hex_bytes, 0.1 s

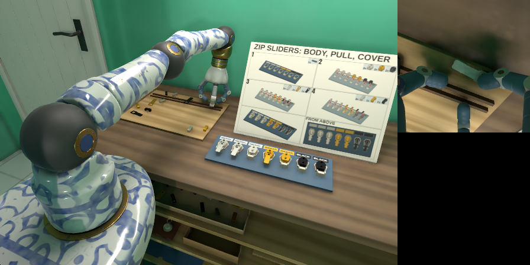R 44 481 897, -16 98 -11, 82 8 -57, 43, tips 0 -30 133, 24 14 131, -26 15 132. Base. Camera 496, -1 57 82, 100 2 0

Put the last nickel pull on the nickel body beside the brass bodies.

800800800800800800AD1800800800800800800800800800800800800
